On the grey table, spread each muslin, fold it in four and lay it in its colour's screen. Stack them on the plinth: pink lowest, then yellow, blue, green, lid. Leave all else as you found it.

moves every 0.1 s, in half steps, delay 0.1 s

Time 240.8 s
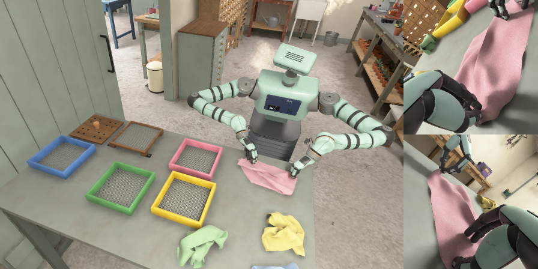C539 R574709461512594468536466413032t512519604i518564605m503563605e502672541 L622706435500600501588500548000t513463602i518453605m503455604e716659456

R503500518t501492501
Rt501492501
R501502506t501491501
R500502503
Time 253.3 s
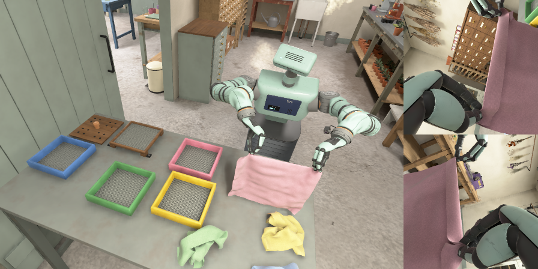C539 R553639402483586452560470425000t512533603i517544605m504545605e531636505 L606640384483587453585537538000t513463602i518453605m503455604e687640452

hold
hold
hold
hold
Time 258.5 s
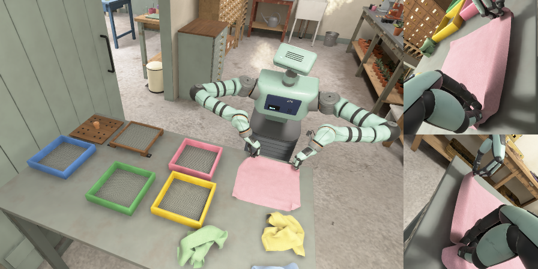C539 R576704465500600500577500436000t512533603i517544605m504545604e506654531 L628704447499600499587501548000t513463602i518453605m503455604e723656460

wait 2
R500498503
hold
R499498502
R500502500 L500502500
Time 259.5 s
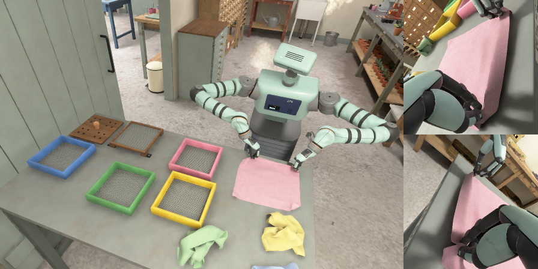C539 R575707465500600500578500438000t513533603i517545605m504545604e506656530 L627706446500600500588500548000t513463602i518453605m503455604e722657460

R497512497500498500500 L500512497
R498508499 L501508498
R500504500500498500500 L500504500m500501500
hold
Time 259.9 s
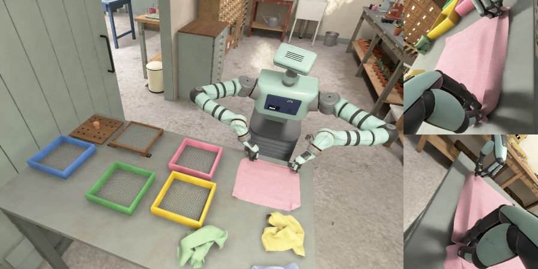C539 R575709464500600500579500439000t513533603i517544605m504544604e506658530 L627709445500600500588500548000t512463602i518453605m503456604e722659460

R499502502
hold
Lt502492497
R502498501
hold
R499498502
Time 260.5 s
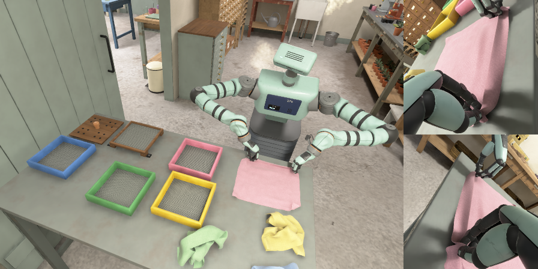C539 R575709464500600500579500439000t513534603i517544605m504544604e506658530 L627709445500600500588500548000t512463602i518453605m503456604e722659460

hold
R502498501
hold
R500498503
hold
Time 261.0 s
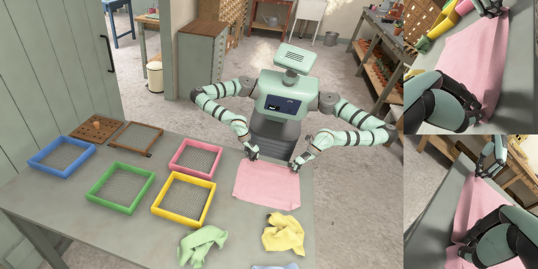C539 R575709464500600500579500439000t513534603i517544605m504544604e506658530 L627709445500600500588500548000t512463602i518453605m503456604e722659460

hold
R502498501
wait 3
Rt501509497 Lt501493498
Rt501500499i500502500m499505501 Lt501502500i500499499m500493501
Rt500486501i501516501m500513501 Lt500518502i500486501m500484502
Rt500476501i501523501m500523501 Lt500527502i500481501m500480502
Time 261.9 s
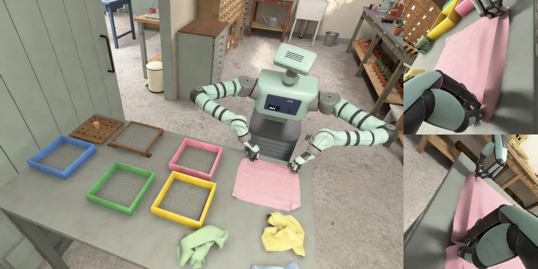C539 R575709464500600500579500439003t513532603i517548605m503548605e506658530 L627709445500600500588500548003t513466603i518451605m503450605e722659460

Ri500522501 Lt500525502i500479501m500485501
Rm500515500 Lm500487500
Rm500507500
hold
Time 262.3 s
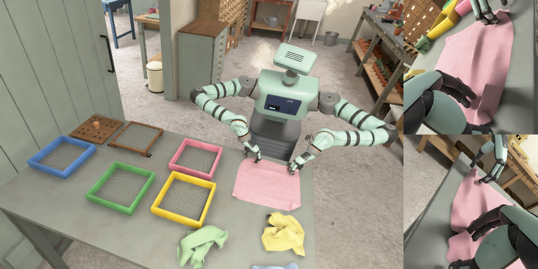C539 R575709464500600500579500439046t513510604i517569606m504569605e506658530 L627709445500600500588500548046t513490605i518431606m503432606e722659460

hold
hold
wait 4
R497486503498504499500 L502482501500498500500
R492472504497508500500 L504468501500496500500
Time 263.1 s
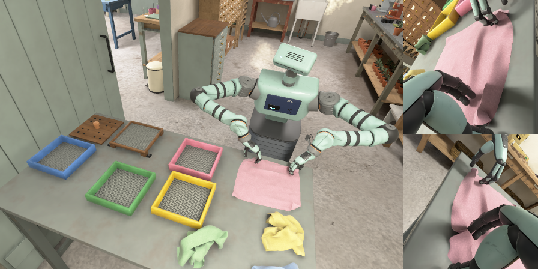C539 R575708464500600500579500439047t513509604i517569606m504570605e506658530 L627709445500600500588500548048t513491605i518430606m503430606e722659460

R491458505499512502500 L504454501500494500500
R489450501500518500500 L503446497500492500500
R484450497500526500500 L499448492500492500500
R479452494500534500500 L499452486500492500500
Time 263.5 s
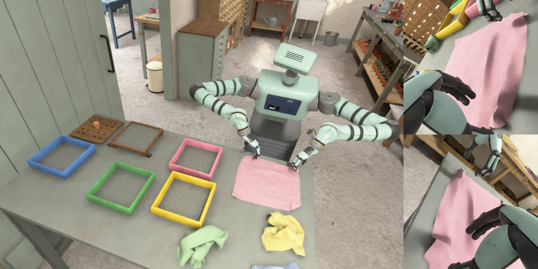C539 R572698464500600499569499428047t513509604i517569606m504570605e505651533 L628698444500600500585500553048t513491605i518430606m503430606e722653460

R478454490500536500500 L500454482500490500500
R478454490500536500500 L500454482500490500500
R479454491500536500500 L500454484500490500500
R479454491500536500500 L500454484500490500500
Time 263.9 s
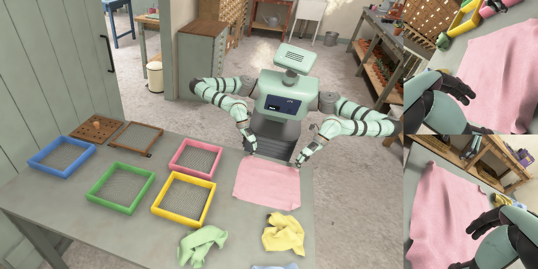C539 R568690461500600500550500413047t513509604i517569606m504570605e505646535 L627689440500600501581500558048t513491605i518430606m503430606e721649460

R478454492499536502500 L500454482499490502500
R479456491499536502500 L500456484499492502500
R485464493500528500500 L500464487500494500500
R490474497500518500500 L499474492500494500500
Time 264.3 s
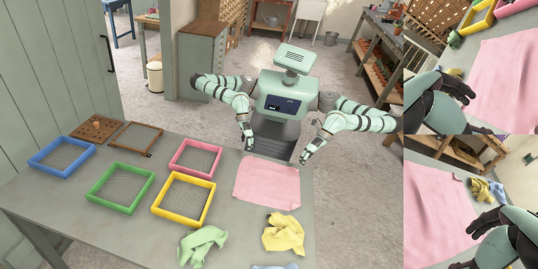C539 R563681459500600499525499403047t513509604i517569606m504570605e506640536 L627680436500600501577500563048t513491605i518430606m503430606e719645460

R493486499500510500500
hold
L500496503
hold
R502498501 L502498501
R501508493500506500500 L498510496500492500500
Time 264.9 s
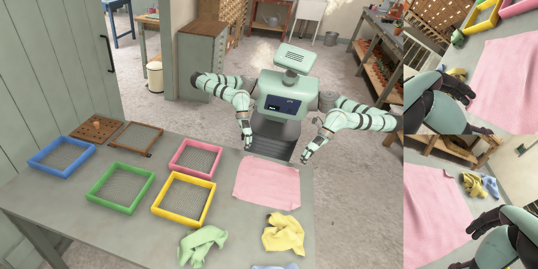C539 R562679459500600500518500402047t513509604i517569606m504570605e506638536 L627678435500600501576500565048t513491605i518430606m503430606e719643460

R500522484500512500500 L495522491498484499500
R499536476500518500500 L491534482498478499500
R497544469499524502500 L489544478500472500500
R498546468499526502500 L489548478500468500500
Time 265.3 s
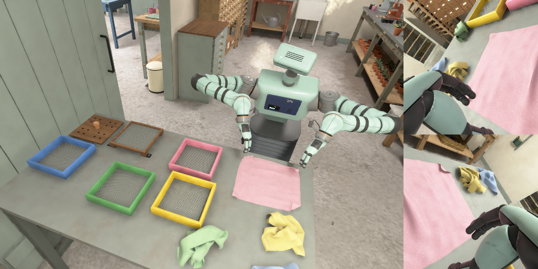C539 R561685454500600500508500400047t513509604i517569606m504570605e508641531 L626684432500600501566500575048t513491605i518430606m503430606e715646457

R498546468500526500500 L489548478497466500500
R498546468500524500500 L489546478497468500500
R498546468499524502500 L489546478498468499500
R496548466499526502500 L489548478498468499500
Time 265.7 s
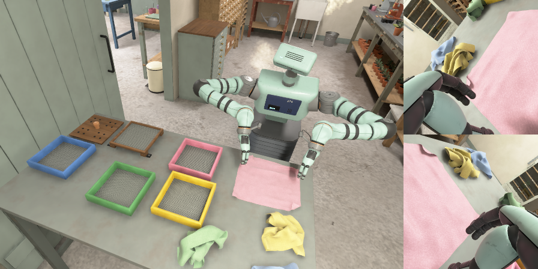C539 R560695447500600500491500400047t513509604i517569606m504570605e511644524 L623694427500600500549500587048t513491605i518430606m503430606e710649455

R497546469500524500500 L491546480497470500500
R500538482500516500500e515520476 L494538488499480502500
R501530493e509514486 L498530496
R502520501497502500500 L499520502
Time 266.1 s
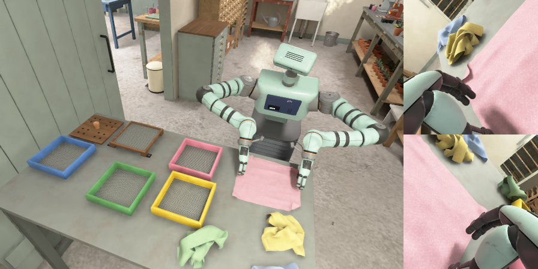C539 R560706440500600501474501403047t513509604i517569606m504570605e515650517 L621706423500600500529500596048t513491605i518430606m503430606e703655452

R500512503 L500512503
L500506503
hold
R500498503 L502498501500498500500
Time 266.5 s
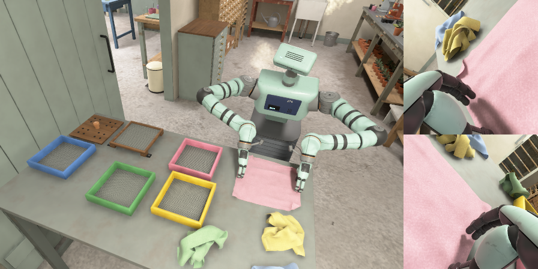C539 R560709440500600500474500404047t513509604i517569606m504570605e515651517 L621709423500600500529500596048t513491605i518430606m503430606e703656452

hold
L500496503
hold
R502498501 L500498503
R502502501 L500500503
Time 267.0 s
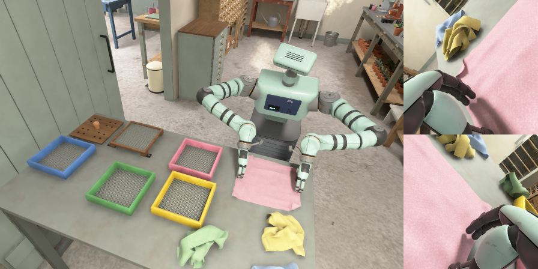C539 R560709440500600500474500404047t513509604i517569606m504570605e515651517 L621709423500600500528500596048t513491605i518430606m503430606e702656452

R500504503 L500504503
R500506503 L500506503
R502504501502500501500 L500504503
R502500501
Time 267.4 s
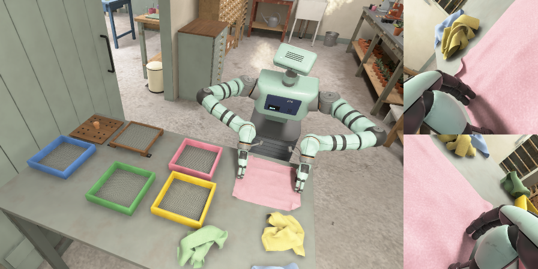C539 R560710440500600500474500404047t513509604i517569606m504570605e515652517 L621710423500600500528500596048t513491605i518430606m503430606e702657452

L502500501
Ri501500499
hold
Lm501501500
hold
R500500503t500503500i500497500m500497500 Lt500496500i500502500m500503500
R500502503t500509500i500491500m500492500 Lt500490500i500508500m500508500
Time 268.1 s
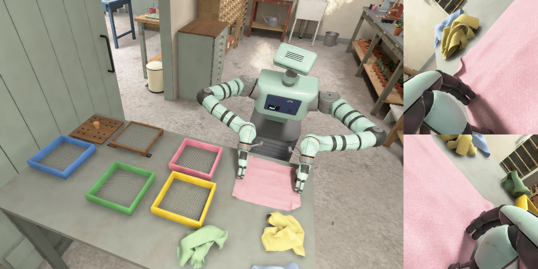C539 R560711440499600500474500404047t513509604i518569605m504570605e515652516 L621710423500600500528500596048t513491605i518430606m504431605e702657452

Rt500512500i500488500m500488500 L500502503t500489500i500512500m500512500
R502504501t500512500i500488500m500489500 Lt500489500i500512500m500512500
R500504500t500511500i500493500m500490500 Li500506500m500507500
Rt501504500m500496500 Lt500494499i500504499m500501500
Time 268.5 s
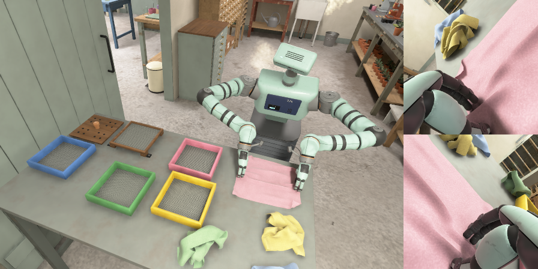C539 R560711441499600501474501404025t512519605i518556605m504557605e515652516 L621710423500600500528500596026t513481605i518442606m504443605e702657452

Rt501504500i500497500m500496500 Lt501488497i499508498m500503499
Ri499500500m500501500 Lt501485496i499510497m500504498
Rt501506499i499498500m500499500
Rt501512497i499495499m500497499 L500502500i500505499m500503500
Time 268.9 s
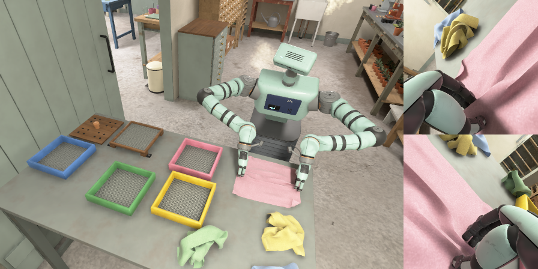C539 R560711440500600501473501404022t512520605i517555605m504555605e515652516 L621711423500600500528500596007t513468602i517451603m504447603e702657452

Rt502516496i500492498m500495499 Lt500496499i500503500m500502500
hold
Ri500495499m500497500 Lt500496499i500503499m500502500
Rt500504499m500498500 Lt500497500i500502500
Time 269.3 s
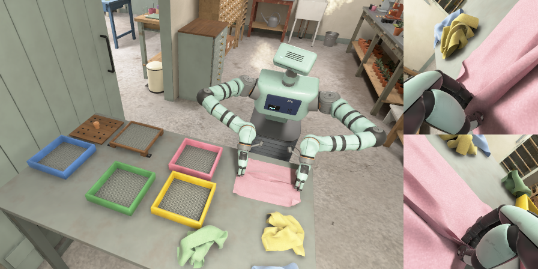C539 R559711440499600501473500404002t514534602i517548603m504550604e515652516 L621711423500600500528500596003t513467602i517453603m504449603e702657452

Lt500498500
Rt500500501i500499500 Lt500501501i500500501m500500501
Rt500501500i500498500m500499500 Lt500499500i500501500m500502501
Rt500505499i500496499m500498500 Lt501495498i500504499m500503500
Rt500506498i500495499m500497500 Lt501493498i500505499
Lm500503499
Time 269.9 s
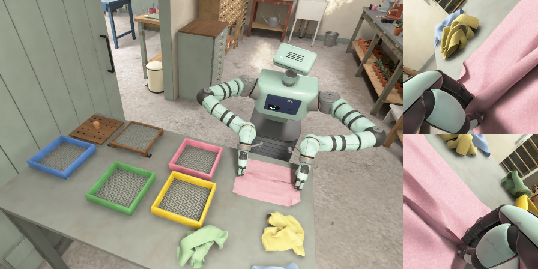C539 R559711440499600500473500404001t514534602i517547604m504548604e515652516 L621711423500600500528500596001t514466602i517454604m504451604e702657452

Rt500506498m500497500
Ri500495499 Lt500493498i500505498m500503499
Ri500495498
Rt500507497m500498499
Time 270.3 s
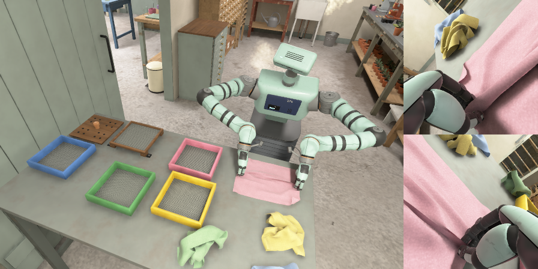C539 R559711440499600500473500404000t513534603i518546604m504546604e515652516 L621711423500600500528500596000t514466603i518454604m504452604e702657452

Ri499494498m500497499
hold
hold
Ri500495498
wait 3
R502494501 L502492501
R502484501 L502482501
R500472503498502499500t501508498 L500472500m500502500
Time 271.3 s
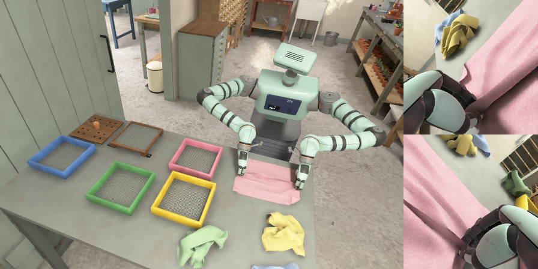C539 R560711440499600501473501404000t513533602i517546604m504545604e515652516 L621710423500600500528500596000t514465602i518454604m504453603e702657452

R500462503 L502462501i499506498
R500454503498502499500 L502456501497500500500t500493497
R500450500497502500500i500494498 L498450499m500501500
R500444497493502502500t501508497 L497444495494502501500i500507498
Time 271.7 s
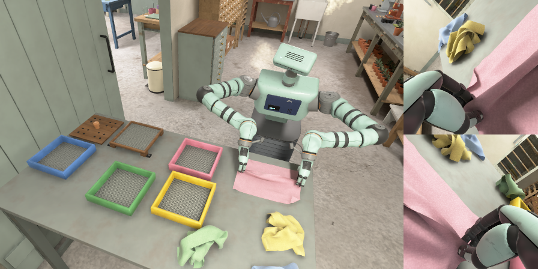C539 R559702440500600499472500404000t513534603i518547604m504545604e515647518 L621702422500600499528501596000t513465602i517454604m504455604e703652452

R498438496493502502500 L496438492493502502500
R497438497493502502500m500498499 L498438493493502502500
R498438496490502502500 L498438490490502502500m500501500
R497440487489502504500 L494440482487502503500t501492498
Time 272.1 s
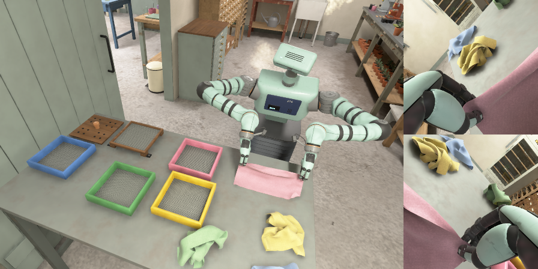C539 R559691439499600495471495404000t514535603i518547604m504545604e515643519 L620691420499600495529505595000t513465602i518454605m504455604e703648453

R494446479486504504500 L490444474486504504500e492484501
R492448475483504505500 L488448467485504506500m500501499
R491450472482504506500 L488452464482504506500t501492497i499508497m500502499
R490458468482502506500 L487458461482504506500t501492497
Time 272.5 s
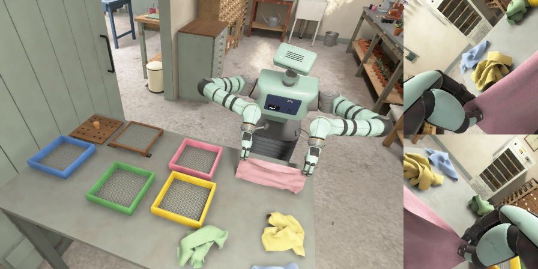C539 R557679434496599485469484406000t514535603i518547604m504545604e516639519 L618679414495599485531516594000t513464603i518454605m504455604e702643453

R488470464482502506500 L486470460482502506500
R484484459482502506500 L484484456482502506500
R484494459482500506500 L484494456482500506500
R489498466485500506500e509510486 L488498467485500506500
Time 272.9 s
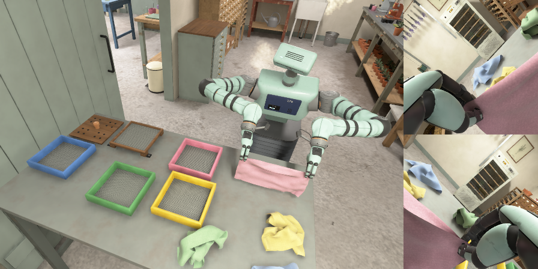C539 R554672424490595471468469410000t514535603i518547604m504545604e518640516 L614672403490595471532530590000t513464603i517454605m503455604e699646452

R492498478489500504500e507510488 L494498479489500504500
R498496493e503510493 L498498490493500502500
R500498500e502508494
Re503502497
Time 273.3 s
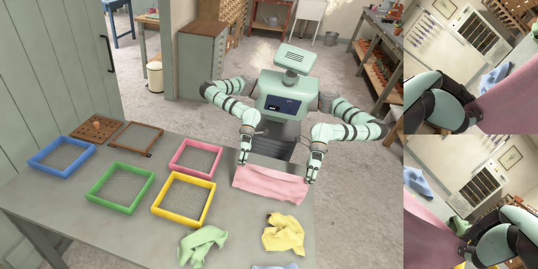C539 R552672420488593465469463412000t514535603i518547604m504545604e518641515 L612672398488593465531537587000t513464603i517454605m503455604e698647452

hold
hold
hold
L500496503
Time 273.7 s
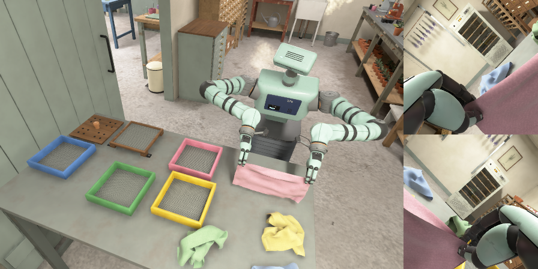C539 R552673420488593465469463412000t514535603i518547604m504545604e518641515 L612672398488593465531537587000t513464603i517454605m503455604e698647452

hold
hold
hold
hold
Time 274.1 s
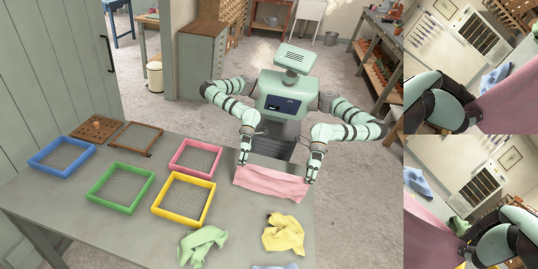C539 R552673419488593465469463412000t514535603i518547604m504545604e518641515 L612672398488593465531537587000t513464603i517454605m503455604e698647452

hold
hold
hold
hold
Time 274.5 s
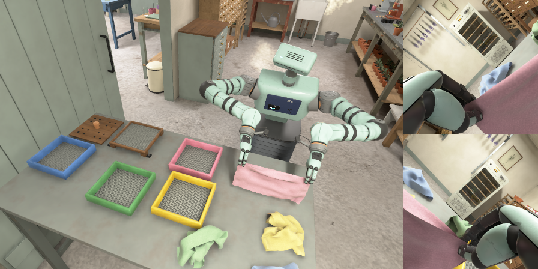C539 R552673419488593465469463412000t514535603i518547604m504545604e518641515 L612672398488593465531537587000t513464603i517454605m503455604e698647452

hold
hold
hold
hold
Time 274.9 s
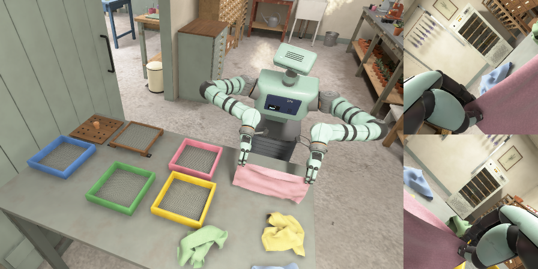C539 R552673420488593465469463412000t514535603i518547604m504545604e518641515 L612672398488593465531537587000t513464603i517454605m503455604e698647452

R500504503 L500506503
R502514504 L502516504
R503526505497500500500 L503526505499500502500
R504532508 L504532508
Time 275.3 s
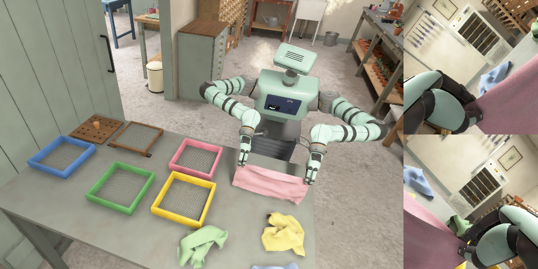C539 R552675420488593465469463412000t514535603i518547604m504545604e518643515 L612675399488593465531537587000t513464603i517454605m503455604e699649452

R509534520496502502500 L506536521496500502500
R512534533493502502500 L512534533493500502500
R513534539493500502500 L514532540493500502500e516516503
R514534540495500503500 L514534540493500502500
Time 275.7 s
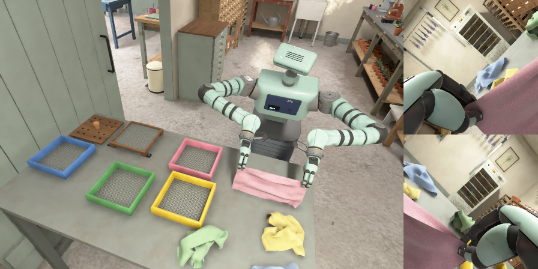C539 R554683424486591461469459414000t514535603i518547604m504545604e515647517 L614684403486591461531541586000t513464603i517454605m503455604e703653452

R514536540496500502500 L513536539493498502500
R513534539494500501500 L513534539496500502500
R513534539493500502500 L513534539496500502500
R513534539493500502500e495522503 L513534539493500502500
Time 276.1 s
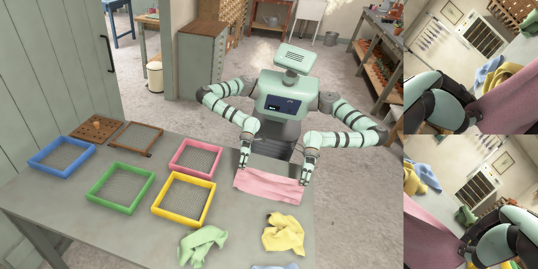C539 R557692433485589457470454416000t514535603i518547604m504545604e513652519 L617692411485589457530545584000t513464603i517454605m503455604e706658453

R514534540492500504500 L514534540490500502500
R514532540492500504500 L514534540490500502500
R514532540493500502500 L514532540493500502500e506526505
R514532540492500504500 L513532541493500502500e505526504
